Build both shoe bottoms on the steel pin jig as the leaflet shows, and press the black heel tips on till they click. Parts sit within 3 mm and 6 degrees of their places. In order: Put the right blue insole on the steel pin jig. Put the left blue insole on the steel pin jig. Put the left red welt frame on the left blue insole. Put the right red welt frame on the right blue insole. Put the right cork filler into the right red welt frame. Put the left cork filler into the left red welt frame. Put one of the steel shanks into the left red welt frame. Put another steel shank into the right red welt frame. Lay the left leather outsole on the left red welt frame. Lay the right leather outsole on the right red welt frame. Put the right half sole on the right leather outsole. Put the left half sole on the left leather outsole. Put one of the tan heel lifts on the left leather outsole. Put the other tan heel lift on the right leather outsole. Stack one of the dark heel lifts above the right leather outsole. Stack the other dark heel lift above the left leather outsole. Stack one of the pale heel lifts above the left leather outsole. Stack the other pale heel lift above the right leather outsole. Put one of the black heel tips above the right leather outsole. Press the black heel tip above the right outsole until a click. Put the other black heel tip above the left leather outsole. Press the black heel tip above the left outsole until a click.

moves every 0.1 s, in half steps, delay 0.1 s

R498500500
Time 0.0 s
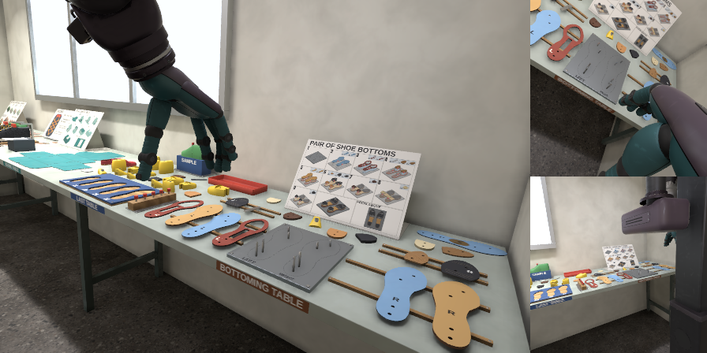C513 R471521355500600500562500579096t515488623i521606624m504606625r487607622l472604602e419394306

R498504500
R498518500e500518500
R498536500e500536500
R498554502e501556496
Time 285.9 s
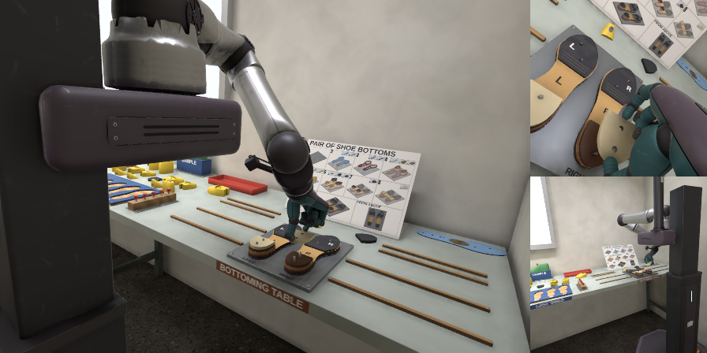C513 R524570411500600499557501582034t515513611i515579610m507545563r490543556l478542551e478468450

hold
R499512494503502507500
R499530494505504513500
R500542492505504513500
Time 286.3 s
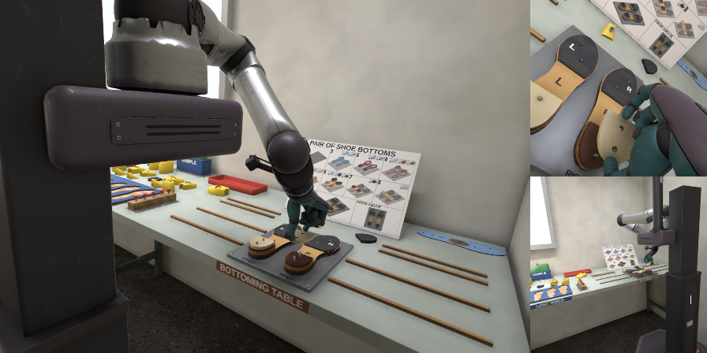C513 R524571411498600500557501582034t515513611i515579610m507545563r490543556l478542551e481470449

R498542491504502509500
R499530496
R498516498502500502500
hold
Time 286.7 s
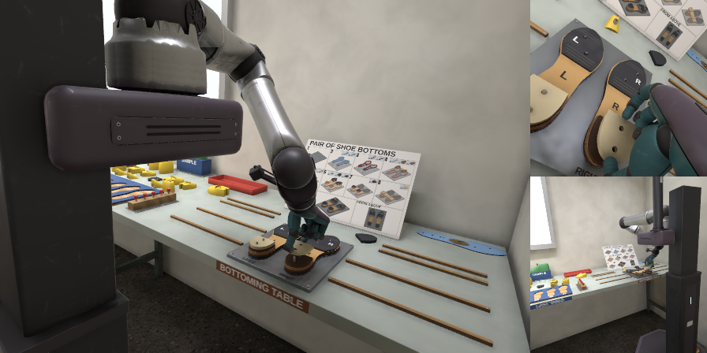C513 R523578411492600502558502581034t515513611i515579610m507545563r490543556l478542551e485474448

hold
hold
R500504498
R502506500498502500500
R502510498
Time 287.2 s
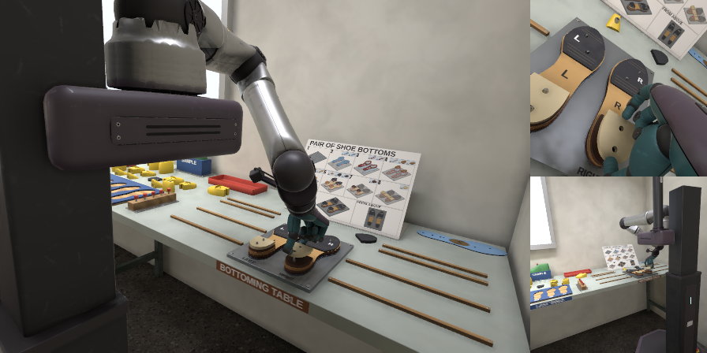C513 R523579411492600503558503581034t515513611i515579610m507545563r490543556l478542551e486474448

R500508498e493506503
R500510498e496514499
R498510498
R500508498
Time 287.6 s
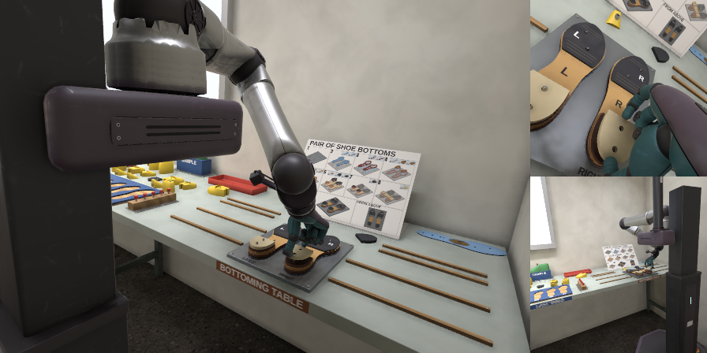C513 R524580411492600502559503581034t515513611i515579610m507545563r490543556l478542551e485476448

hold
hold
hold
R498506498
R498510500t501506499i501496500
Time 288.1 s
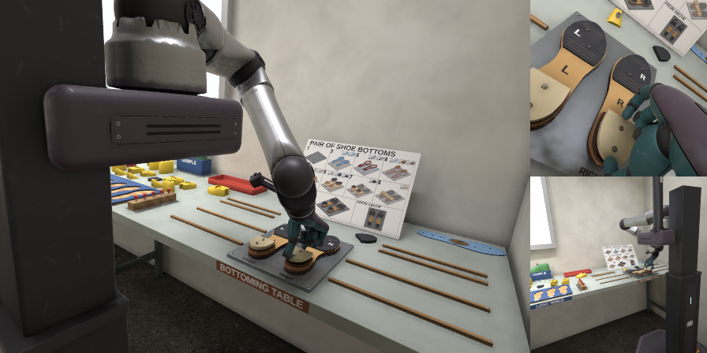C513 R524581411492600502559503581034t515513611i515579610m507545563r490543556l478542551e485476448

R498510500
hold
hold
R500500498
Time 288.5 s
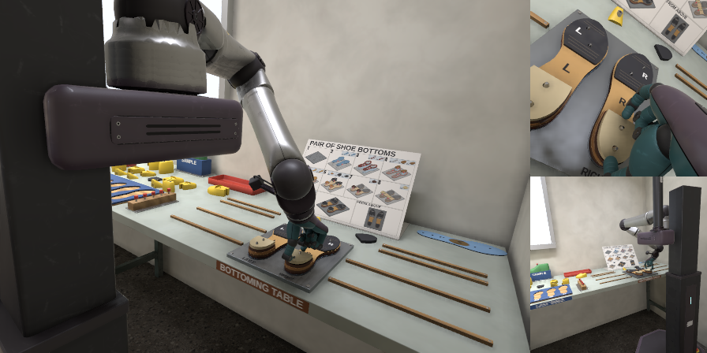C513 R523583411492600502559503581034t515514611i516579611m507545563r490543556l478542551e485477448

hold
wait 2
R500498498t500502499i500498499
R500496498t499500500i500499500
R500492498t500498503i500502504
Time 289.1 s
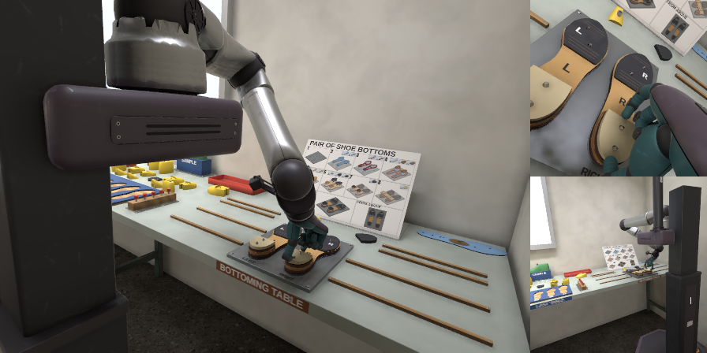C513 R523583411492600502559503581034t515513611i516579611m507545563r490543556l478542551e485477448

R498490498t500496507i500504507
R498490498t500497505i500505506m500499502r500499502l500499501
R500486498m500498506r500499504l501498503
R500468498t500499500m500498507l501498505
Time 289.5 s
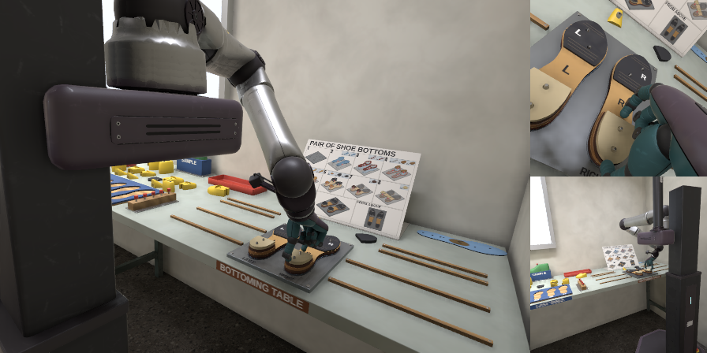C513 R523581411492600502559503581039t515510617i516584618m507544565r490542558l478541552e485476448

R500450498t500498500m500499507r500499506e489464504
R498456498m500500506
R500474498i499501500r500499505l500500502
Rr500500502
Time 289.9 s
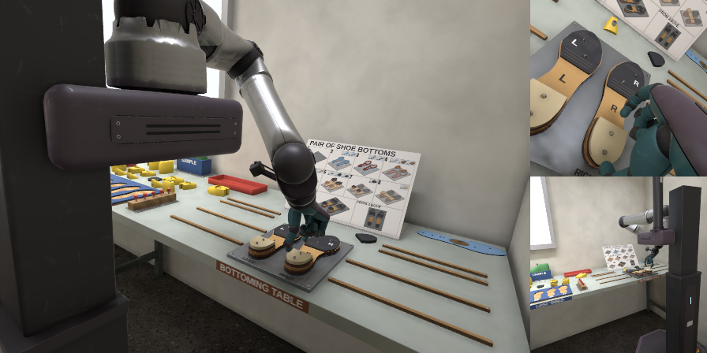C513 R523574411492600502559503581041t515508617i516585618m507543573r490540564l479539557e483471448

Rr500500502l500500502
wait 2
Rt500498502i501503503m499500505l500500501
Rt501492505i503510506m499502521
Rt500486506i505515506m498523542
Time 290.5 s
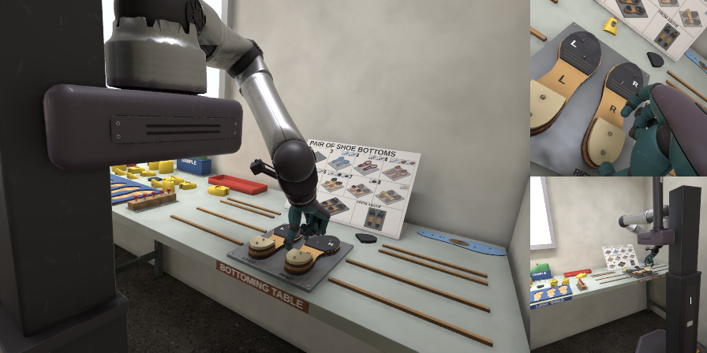C513 R523574411492600502559503581044t515507618i515588620m506543577r490540566l478539559e483471448

Rt495484504i507515503m500555544
Rt499489502i506507502m501554529
Rt502495500m502538509
Rt503498500i502501500m501518500
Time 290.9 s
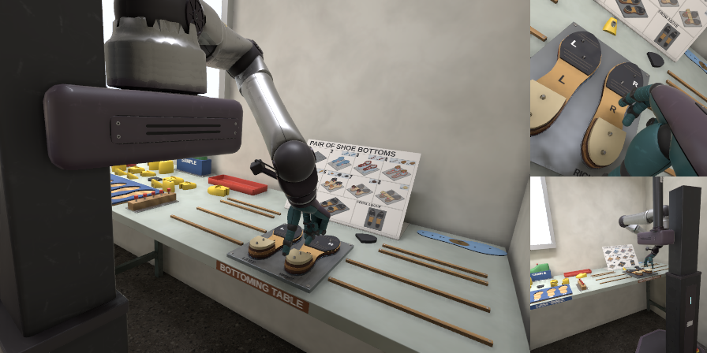C513 R523574411492600502559503581095t513490623i523604625m506595626r490540566l478539559e483471448

hold
hold
R525494519500490498500t499504501i500495501m500496500
R552490546501482496500t499511501i500485501m500488500
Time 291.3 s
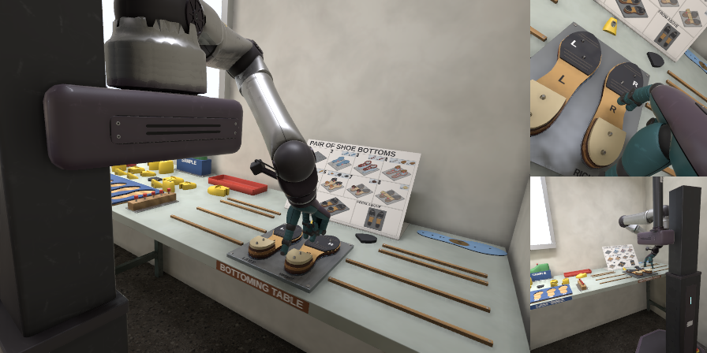C513 R523574411492600502559503581096t516488623i524605624m506606625r490540566l478539559e483470448

R579490570501474496500t499515501i500486501e502488498
R592494580501470496500t500512500i500489500m500489500e509494498
R597496584501468496500t500509500i500497500m500490500e517502495
R599496586501468496500i500497500m500495500e528504492
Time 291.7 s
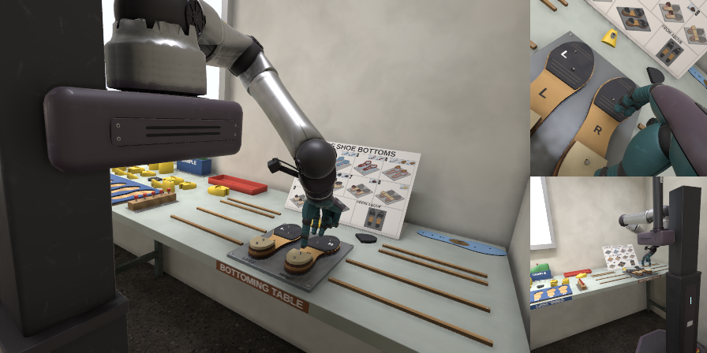C513 R537573423494600501545502589072t515504624i524589626m506592626r490540566l478539559e485469448

R599498586501468494500t500502500i500501500m500500499e533514490
R599498586503468495500t500506500i500498500m500499500l501500500e542516486
R598498588503468495500t500500499m500498500
R598498588503468496500t500505500m500496500e549526480
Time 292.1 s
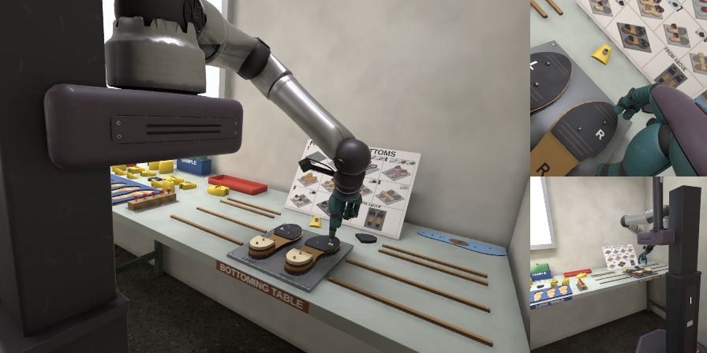C513 R554573438496600501527501596064t515509625i524588626m506589625r490540566l479539559e492471446

R598498588501468496500t500497500m500499500e552532476
R597500586501468494500l500500501e564538468
R597500586503466495500t500497500e572544460
R593506581503466495500
